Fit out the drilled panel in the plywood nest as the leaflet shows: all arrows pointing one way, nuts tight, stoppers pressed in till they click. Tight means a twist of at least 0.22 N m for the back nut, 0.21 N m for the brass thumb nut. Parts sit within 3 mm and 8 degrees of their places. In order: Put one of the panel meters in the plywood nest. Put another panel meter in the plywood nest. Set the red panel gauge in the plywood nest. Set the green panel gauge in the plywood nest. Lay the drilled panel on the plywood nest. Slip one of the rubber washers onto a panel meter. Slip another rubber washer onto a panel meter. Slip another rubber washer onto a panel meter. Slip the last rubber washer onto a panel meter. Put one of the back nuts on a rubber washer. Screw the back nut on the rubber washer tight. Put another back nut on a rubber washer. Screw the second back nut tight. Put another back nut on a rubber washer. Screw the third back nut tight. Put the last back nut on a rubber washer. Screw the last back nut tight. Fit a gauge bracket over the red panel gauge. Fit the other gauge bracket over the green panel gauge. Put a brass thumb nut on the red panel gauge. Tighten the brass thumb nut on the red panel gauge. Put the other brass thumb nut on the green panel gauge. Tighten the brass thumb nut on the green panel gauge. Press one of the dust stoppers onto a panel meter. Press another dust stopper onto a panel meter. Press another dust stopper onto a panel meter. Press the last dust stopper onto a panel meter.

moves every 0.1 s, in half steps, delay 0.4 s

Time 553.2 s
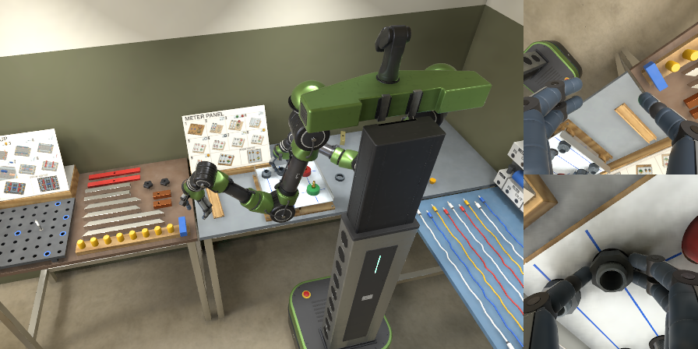C542 R520836623500600501597500477040t500471645i512528646m488530646e608778569 L432790515500600500413500550064t500541645i512460646m488460646e515787516

R536430510500506500500t500492500i500508500m500507500
R569418520500512500500m500505500
R604416528500516500500i500505500
R637428532500522500500
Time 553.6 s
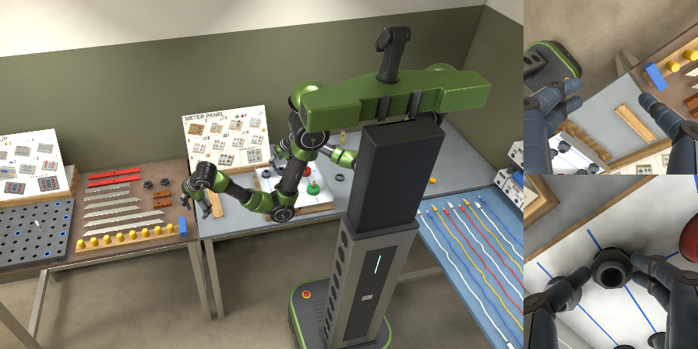C542 R520834623500600501597500477046t500469645i512531647m488532647e608778569 L432790514500600500413500550064t500541645i512460646m488460646e515787516

R658444530498526499500
R674466523498530499500
R681484516498530499500
R683496505499532497500
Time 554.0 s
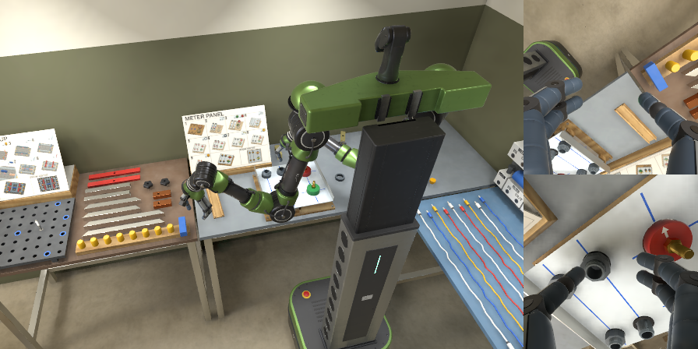C542 R531822627499600501596501471059t500462645i512538647m488537647e613781568 L432790515500600500413500550064t500541645i512460646m488460646e515787516

R681508495499532497500
R671536485499532497500
R658564479499528497500
R630588476499524497500
